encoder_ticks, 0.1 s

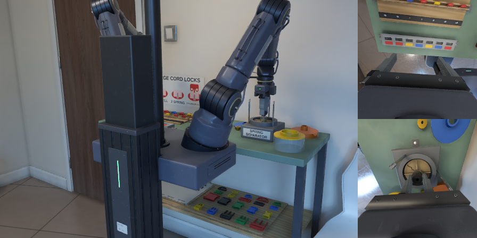R joints 1 28 9 102 -30 56 -65, 457 -195 109, 0 0 -100, 100 1 0, 26. L joints 11 0 -16 105 -19 66 -20, 332 415 197, 0 0 -100, 0 -100 0, 110. Torso joints 478. Base. Camera -914 -741 442, 78 57 -24, 58 -81 -2
2059,2370,2153,3213,1710,2684,1306,26,2172,2051,1870,3247,1827,2803,1821,110,478,0,0,2048

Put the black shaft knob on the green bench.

2110,2373,2219,3212,1678,2701,1012,16,2172,2051,1870,3248,1826,2803,1821,110,478,0,0,2048
